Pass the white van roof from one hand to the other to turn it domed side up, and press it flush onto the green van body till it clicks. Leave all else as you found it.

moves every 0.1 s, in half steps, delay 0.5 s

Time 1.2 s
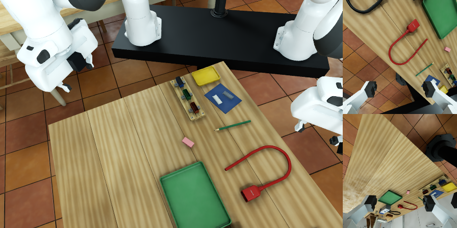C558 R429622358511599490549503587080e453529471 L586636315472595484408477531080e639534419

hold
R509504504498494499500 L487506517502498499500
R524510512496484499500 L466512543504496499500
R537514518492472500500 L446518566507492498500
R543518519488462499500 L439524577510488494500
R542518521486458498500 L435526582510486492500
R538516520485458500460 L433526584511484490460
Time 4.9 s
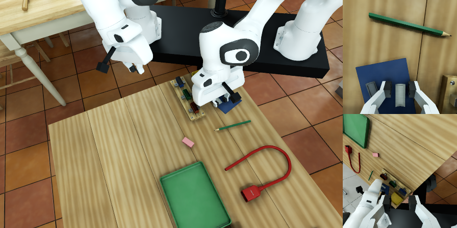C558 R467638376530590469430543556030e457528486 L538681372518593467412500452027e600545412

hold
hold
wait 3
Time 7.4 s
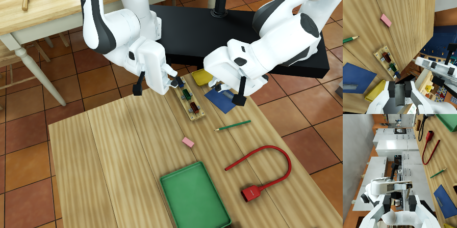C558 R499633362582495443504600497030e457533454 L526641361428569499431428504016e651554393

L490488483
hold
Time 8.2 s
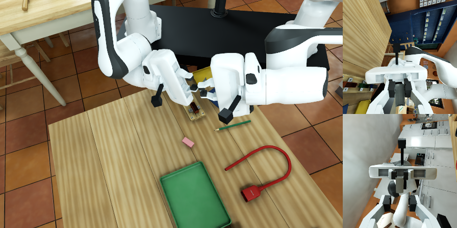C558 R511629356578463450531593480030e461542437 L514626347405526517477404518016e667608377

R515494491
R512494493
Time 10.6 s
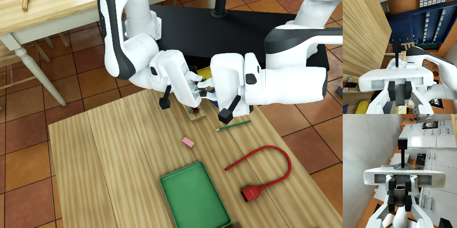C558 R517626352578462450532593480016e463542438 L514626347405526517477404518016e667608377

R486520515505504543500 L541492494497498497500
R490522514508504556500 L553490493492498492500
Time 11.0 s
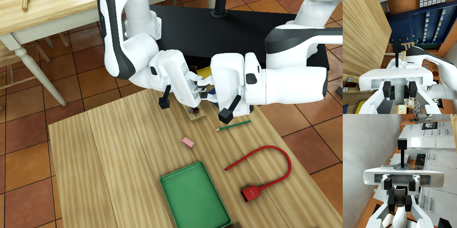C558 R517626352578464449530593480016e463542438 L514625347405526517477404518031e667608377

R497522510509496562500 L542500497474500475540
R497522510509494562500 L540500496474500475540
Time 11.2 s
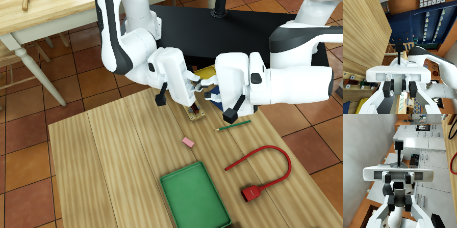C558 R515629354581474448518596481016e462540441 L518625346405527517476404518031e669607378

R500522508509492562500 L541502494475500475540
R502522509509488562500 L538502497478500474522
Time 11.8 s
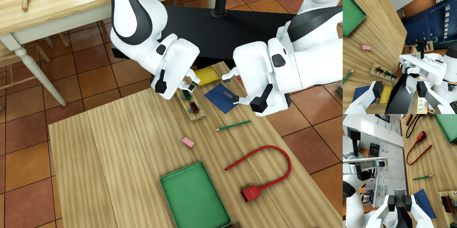C558 R513636358579537450451586487016e462531459 L534623344414550505455420539069e679586388

R500520506510486540500 L527502499485504479500
R504518507511484538500 L527502499487504480500
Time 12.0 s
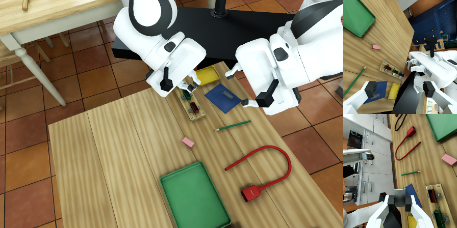C558 R513638359570556456433573487016e463531461 L538624344419559500447428546080e679577392

R504520507513482537500 L527504499487504480500
R504524509515480537500e517506490 L529506499485504478500
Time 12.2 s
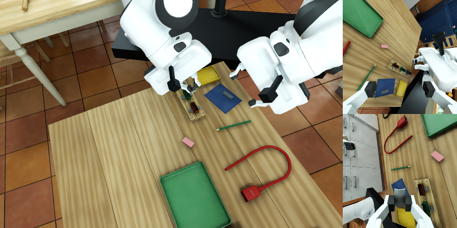C558 R512641360559572463420558485016e465531461 L542624344426567496442438552080e678570396

R501530511520476542500e527510484 L540506498484504473500
R501542511521476545500 L548506500485506471500
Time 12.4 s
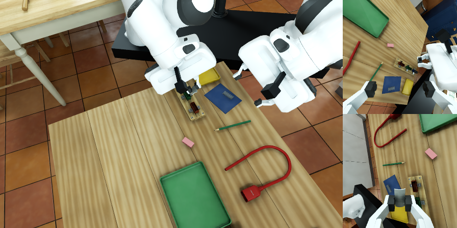C558 R512643360548582469412544482016e466532460 L545624344431572492437447557080e678564400

R499558510521480539500 L551508501483508471500e494464546
R502562507516484527500 L551508501486508474500e495470542
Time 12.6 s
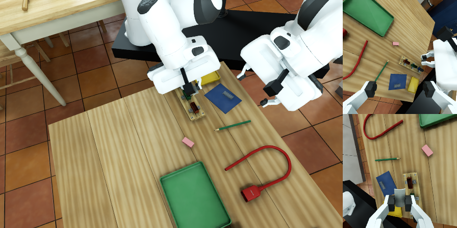C558 R513645361537590476408532478016e467532460 L548624343437577489434455560080e677560403

R501552504 L545508501489506479500e502482533
R502534501 L535506501493502486500e503490521
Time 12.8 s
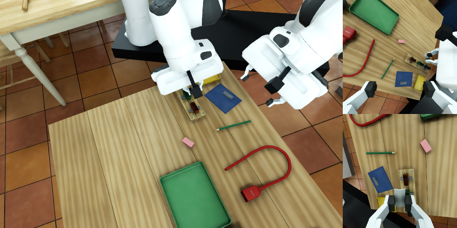C558 R513648362524596485406520472016e468533458 L552625344444582485432465564080e676556407

R502514501 L515502500498500493500
L502500499
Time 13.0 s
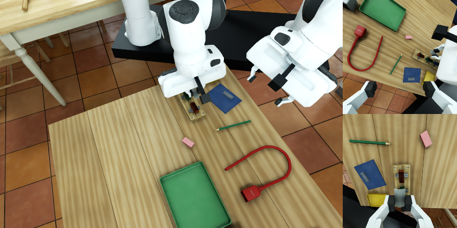C558 R513652363511599492406508467016e472534456 L556626343451585482430474566080e675552411

hold
hold
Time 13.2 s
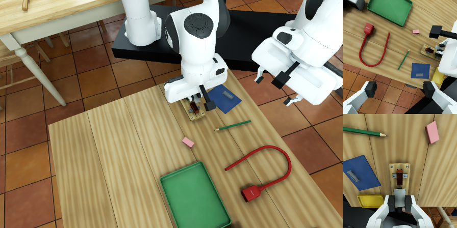C558 R513660364499600500408499461016e477538451 L563627344461589477430487571080e675549416

R486508529 L500500500
R474518559
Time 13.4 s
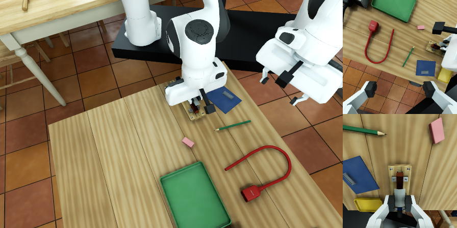C558 R513663364500600500408500461016e479539449 L566627344465590476430492571080e675548419

R472524567500502500500
R477530558
R484530539
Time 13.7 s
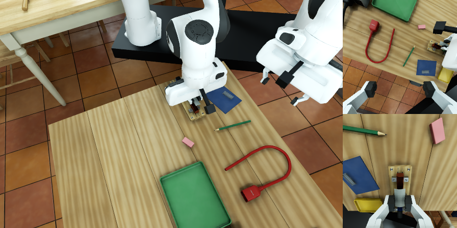C558 R513663364500600500408500461016e479539449 L566627344465591476430492571080e675547420

R493526521
R496516507
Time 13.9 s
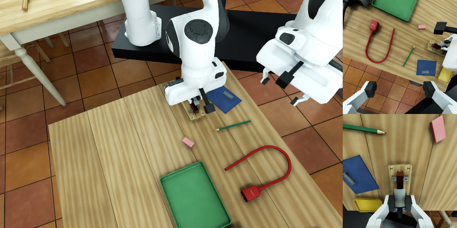C558 R512664366500600500408500461016e478538450 L566627344465591476430492571080e675547419

R498506501
hold
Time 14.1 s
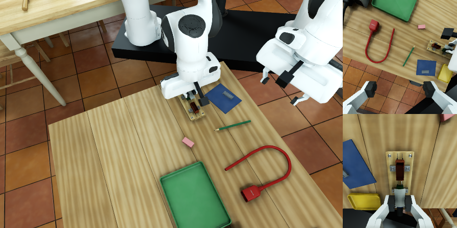C558 R509666374500600499408500461016e476537453 L567627344465591476430492571080e675547420

hold
R500502500499500502500
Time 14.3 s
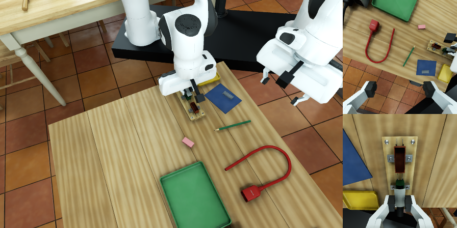C558 R507670379500600499408500462016e476536453 L566627344465591476430492571080e675547420

R500504500
R500506500
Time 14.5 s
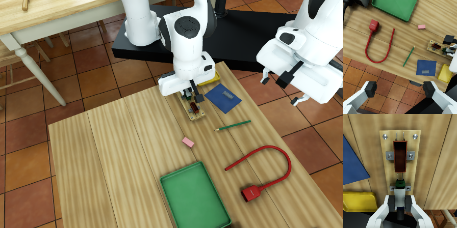C558 R507672380500600500408500461016e476537452 L566627344465591476430492571080e675547420

hold
hold
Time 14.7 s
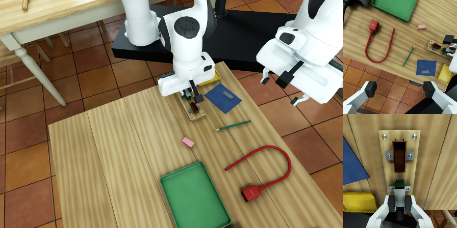C558 R507672380500600500408500461016e476537452 L566627344465591476430492571080e675547420

R500500500
hold
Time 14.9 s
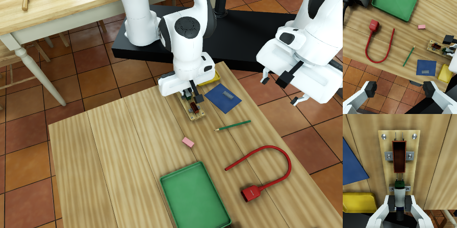C558 R506672380499600500408499462016e477537452 L566627344465591476430492571080e675547420

hold
hold
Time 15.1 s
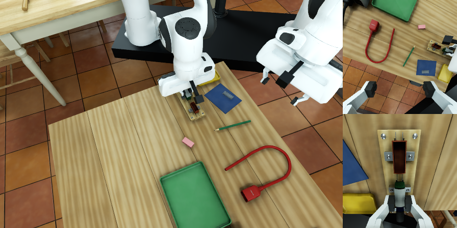C558 R506673380499600500408499462016e477537452 L566627344465591476430492571080e675547420

hold
R500502500
R500502500500500500510
R500502500500500500509
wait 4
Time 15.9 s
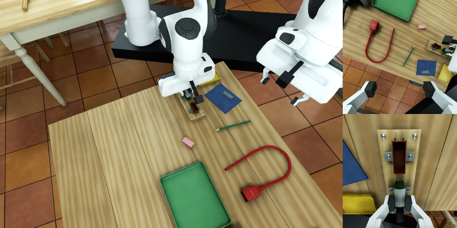C558 R506673380499600500408499461016e477538452 L567627344465591476430492571080e675547420

hold
hold
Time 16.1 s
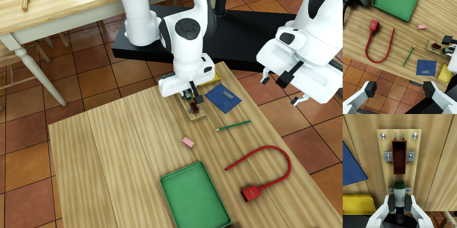C558 R506673380499600500408499461016e477538451 L566627344465591476430492571080e675547420

R501492496
R502484494501500498475
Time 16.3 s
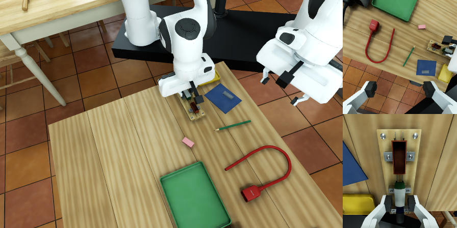C558 R506673380499600500408499461025e477538451 L566627344465591476430492571080e675547420

R503488497
hold
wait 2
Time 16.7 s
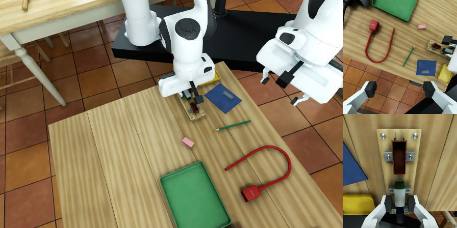C558 R506673380499600500408499461025e477538451 L566627344465591476430492571080e675547420

hold
hold
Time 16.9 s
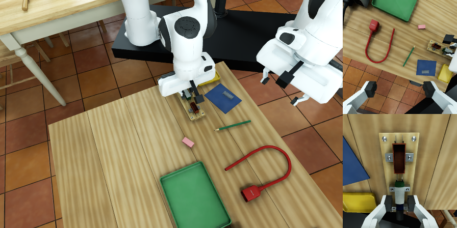C558 R507671379500600500408500461025e476537452 L566627344465591476430492571080e675547420

R500502500
R500506500
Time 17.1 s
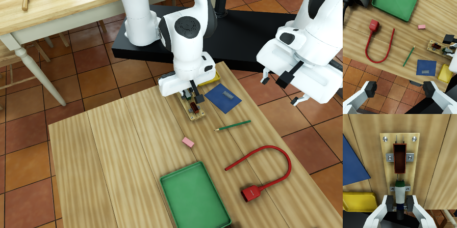C558 R507671379500600500408500461011e476537452 L567627344465591476430492571080e675547420

R498506501
hold
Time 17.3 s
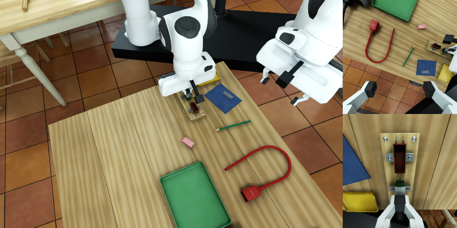C558 R507671379500600500408500461000e476537452 L567627344465591476430492571080e675547420

R499502502
R499504502
R499504504
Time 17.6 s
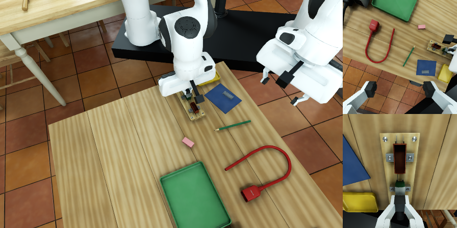C558 R507672379500600500408500461000e476537452 L567627344465591476430492571080e675547420

R499506502
hold
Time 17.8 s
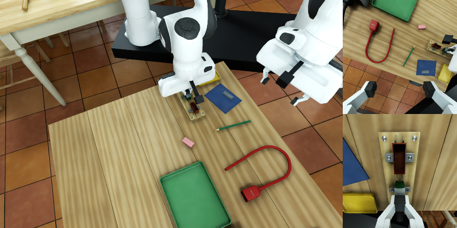C558 R507672379500600500408500461000e477537452 L567627344465591476430492571080e675547420

R499506502
hold
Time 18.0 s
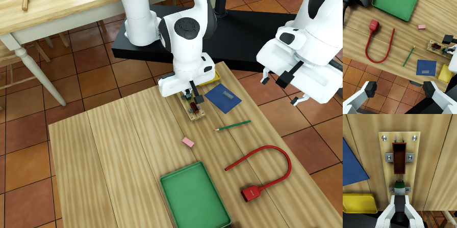C558 R507672379500600500408500461000e477537452 L567627344465591476430492571080e675547420

hold
R499484504
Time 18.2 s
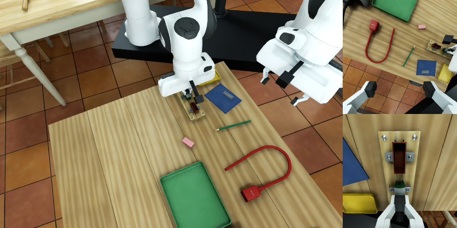C558 R507672379500600500408500462000e477537452 L567627344465591476430492571080e675547420

R499462504498500499540
R497448503486500492540
R497450505472500487540
R496456509467500483540
R497462510469500484540
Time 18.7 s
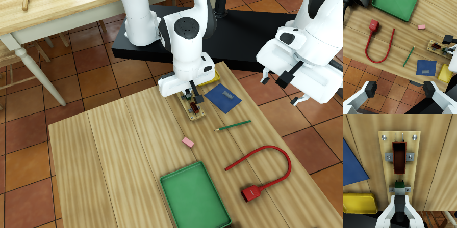C558 R507672379500600499408500461000e477537452 L566627344465591476430492571080e675547420

R494466509472502487540
R493472511478500490500
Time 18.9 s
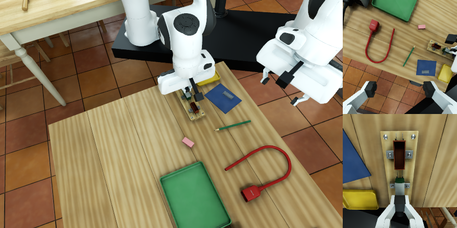C558 R506668380500600499408500462000e474535455 L566627344465591476430492571080e675547420

R496484507487500493500
hold
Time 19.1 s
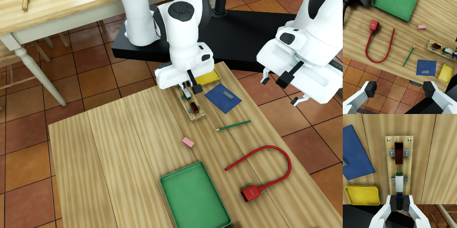C558 R506663380505599488408501462021e469532460 L567627344465591476430492571080e675548420

R504500501
hold
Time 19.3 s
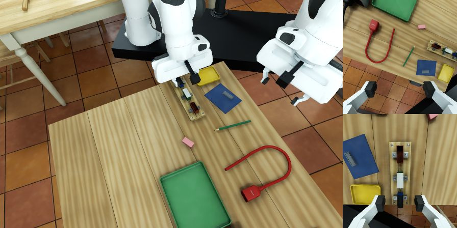C558 R506658382512597477408502462061e465531464 L567627344465591476430492571080e675548420

R501502498501500502460
R502516492511500507460
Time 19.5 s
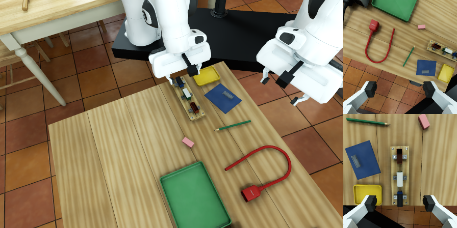C558 R505655383515593468408502462080e462530467 L566627344465591476430492571080e675547420

R505532487522500510460
R509538490529498514460
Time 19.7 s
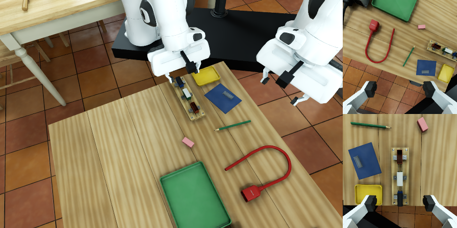C558 R505654383517593466408503462080e461530467 L567627344465591476430492571080e675547420

R504540491531500516460
R503542490531500516464e547520463
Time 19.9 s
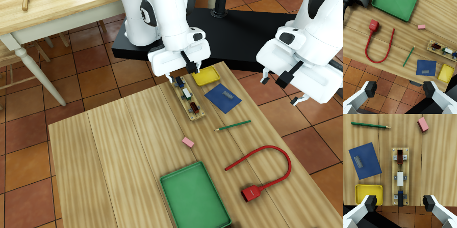C558 R505654383517593466408503462080e461530467 L566627344465591476430492571080e675547419

R506544493528498513500
R505538495516500508500
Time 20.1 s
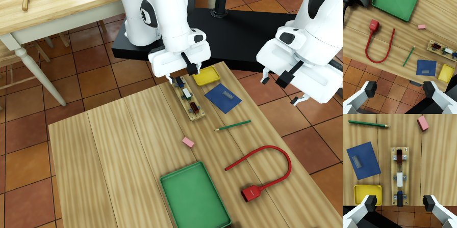C558 R505656382515594469408502462077e463530466 L566627344465591476430492571080e675547420

R499528498
R500514500 L500500500
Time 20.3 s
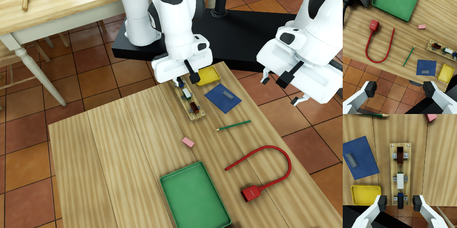C558 R506660381510598481408502461036e467531462 L567627344465591476430492571080e675547420

hold
hold
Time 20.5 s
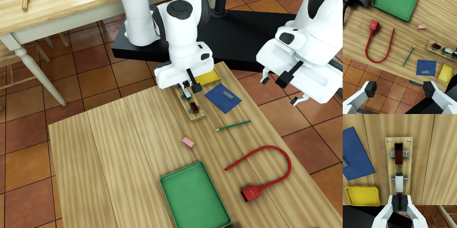C558 R506665380504600493408501462000e472534458 L566627344465591476430492571080e675547420

hold
R500502500
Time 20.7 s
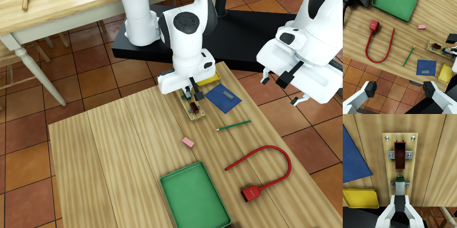C558 R507670379500600500408500462000e476536454 L566627344465591476430492571080e675547420

R500506500 L500500500
hold
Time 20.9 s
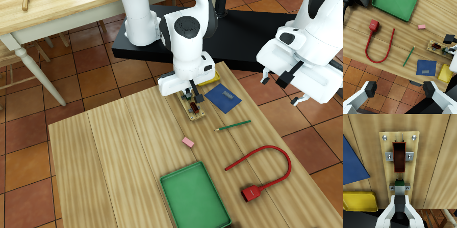C558 R507671379500600500408500462000e478537453 L567627344465591476430492571080e675547420

R500504500
R499502502
R499502502
